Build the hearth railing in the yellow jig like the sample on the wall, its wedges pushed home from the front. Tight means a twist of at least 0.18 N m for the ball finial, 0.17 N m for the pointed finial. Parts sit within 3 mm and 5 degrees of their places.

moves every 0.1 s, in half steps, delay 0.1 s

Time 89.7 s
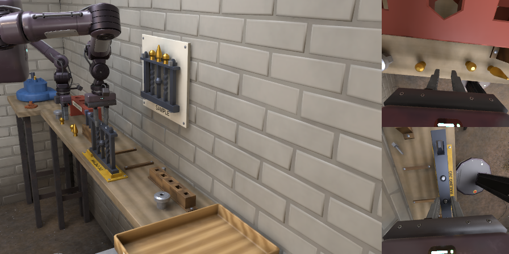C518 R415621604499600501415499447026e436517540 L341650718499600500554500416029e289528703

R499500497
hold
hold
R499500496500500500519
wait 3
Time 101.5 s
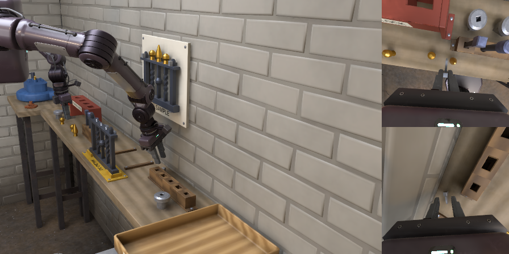C518 R475649588526594520454531417029e435535519 L355640687512599509559500419011e290526703

L533462403500502500500e569536519
L530462405500502500500
L532462405499502502500
L531464403499502502500
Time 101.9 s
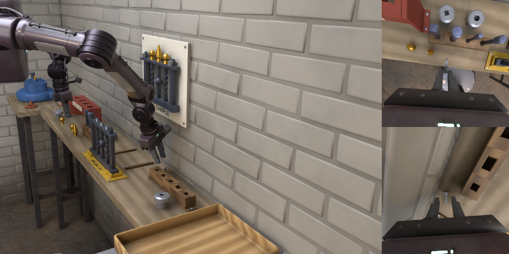C518 R475649588526594520454531417029e435535519 L363631666512599509558500418011e304533707

L533462403500502500500e651532490
L535462404500502500500e672502474
L536464405e680474453
L542468407500502500500e669456432
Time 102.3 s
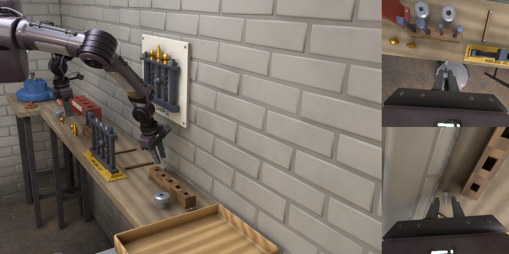C518 R475649588526594520454531417029e435535519 L371623645512599508556500417011e336539706

L549474411500502500500e646442418
L555482419499502502500e615434416
L557488431e588434422
L544494451498502499500e550446445
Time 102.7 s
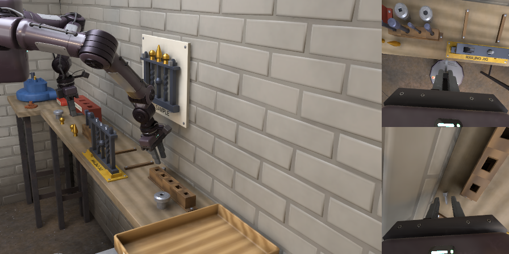C518 R475649588526594521454531417029e435535519 L383617626511599508555501416011e369527689

L526498473e527462465
L512498489
hold
hold
